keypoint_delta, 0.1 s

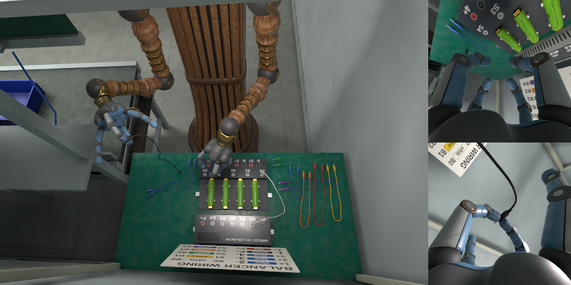R -398 826 367, 54 0 -84, -7 -100 -5, 5, tips 0 -12 161, 116 0 177, 0 12 161, -115 0 177. L -141 1243 401, -36 87 -34, 93 35 -10, 60, tips 0 40 179, 40 0 179, 0 -40 179, -40 0 179. Base. Camera 1466, -9 92 39, 99 10 0

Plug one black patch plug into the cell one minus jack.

R500481494500495500501504501t500510492i500500500m499483486r500500500 L498501500503501499495498500t500499500i500500500m500500500r500500500 B500500500
